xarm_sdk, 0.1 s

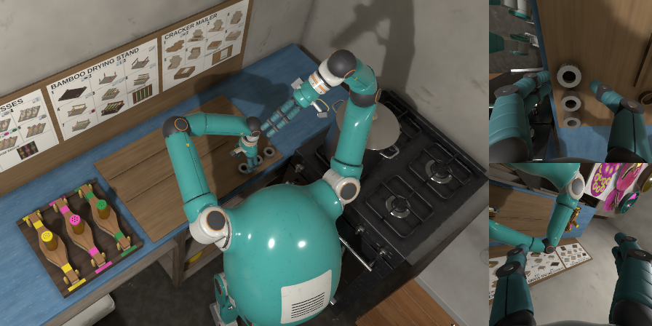R 181 37 636, 0 67 -75, -64 58 51, 126, tips 0 -75 146, 12 74 147, -12 74 147. L 393 -43 76, 0 0 -100, 98 21 0, 59, tips 0 39 146, 12 -38 147, -12 -38 147. Base. Camera -459 524 1600, 46 -31 -83, -37 -92 13
right.set_servo_cartesian([181.5, 37.0, 635.8, 145.6, 25.3, -148.3])
right.set_gripper_position(850)
right.move_thumb(0.0, -74.9, 145.6)
right.move_index(11.5, 73.7, 146.7)
right.move_middle(-11.5, 73.7, 146.7)
left.set_servo_cartesian([392.6, -43.0, 76.5, -179.8, -0.2, 102.3])
left.set_gripper_position(399)
left.move_thumb(0.0, 38.6, 145.6)
left.move_index(11.5, -37.6, 146.7)
left.move_middle(-11.5, -37.7, 147.1)
base.move(0.0, 0.0, 0.0)

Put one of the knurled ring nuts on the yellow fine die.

right.set_servo_cartesian([181.6, 37.0, 635.8, 145.6, 25.3, -148.3])
right.move_index(11.5, 73.6, 146.8)
right.move_middle(-11.5, 73.6, 146.8)
left.set_servo_cartesian([393.0, -47.0, 59.2, -179.8, -0.2, 102.3])
left.set_gripper_position(403)
left.move_thumb(0.0, 38.9, 145.6)
left.move_index(11.5, -37.9, 146.8)
left.move_middle(-11.5, -38.0, 147.1)
